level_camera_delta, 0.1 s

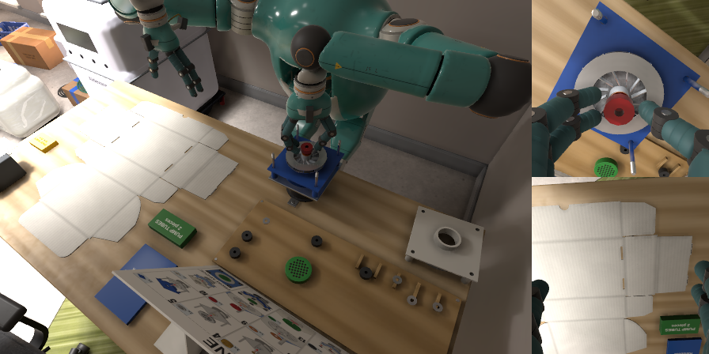R -262 449 709, 0 100 0, 83 0 -56, 126, tips 0 -75 146, 12 74 147, -12 74 147. L 60 519 525, 0 100 0, 100 0 -5, 33, tips 0 25 145, 12 -25 147, -12 -25 146. Base. Camera 1406, -5 77 64, 100 7 0

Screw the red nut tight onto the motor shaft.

R500500500 L499500500500446500501t500500500i500500500m500500500 B500500500
